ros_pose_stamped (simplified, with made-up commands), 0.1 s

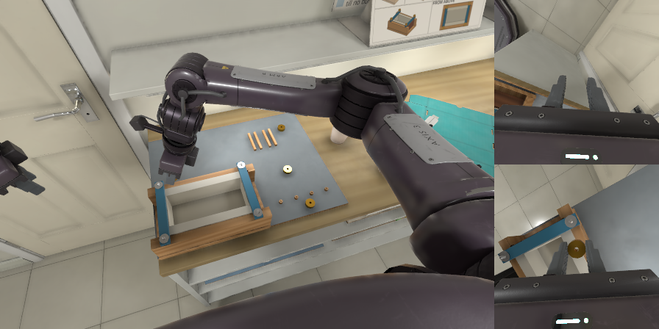R 505 69 146, 7 33 -94, 93 -36 -5, 26. L 528 361 200, 17 0 -99, 85 51 14, 32. Base. Head -16 54. Camera 128 -18 657, 56 -16 -81, -28 -96 0
right_pose: {position: {x: 0.5048, y: 0.0692, z: 0.1459}, orientation: {x: -0.815, y: -0.554, z: -0.123, w: 0.116}}
right_gripper: {position: 0.0263}
left_pose: {position: {x: 0.5278, y: 0.3611, z: 0.1995}, orientation: {x: 0.495, y: 0.865, z: 0.040, w: 0.073}}
left_gripper: {position: 0.0316}
base: {forward: 0.0000, left: 0.0000, turn_left: 0.000}
head: {pan: -0.280, tilt: 0.939}

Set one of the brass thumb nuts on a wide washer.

right_pose: {position: {x: 0.5070, y: 0.0922, z: 0.1455}, orientation: {x: -0.789, y: -0.599, z: -0.109, w: 0.087}}
right_gripper: {position: 0.0227}
left_pose: {position: {x: 0.5277, y: 0.3611, z: 0.1995}, orientation: {x: 0.495, y: 0.865, z: 0.040, w: 0.073}}
